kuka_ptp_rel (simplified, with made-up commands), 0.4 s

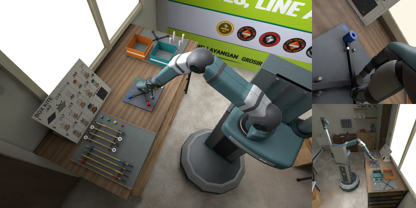R joints 86 61 90 -11 -16, 109 -640 39, -16 -8 -98, 28 -96 3, 15, tips 15 24 125, 15 66 126, 6 43 74. Torso joints 698. Base. Camera 553 -133 1076, -35 -32 -88, -62 78 -3

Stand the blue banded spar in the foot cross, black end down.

PTP_REL {A1 0.00, A2 -9.27, A3 13.72, A4 -4.43, A5 0.00}
GRIP(4.5)
SET_thumb({thumb_x 0.6, thumb_y 2.7, thumb_z -1.3})
SET_index({index_x 1.1, index_y -4.8, index_z -1.3})
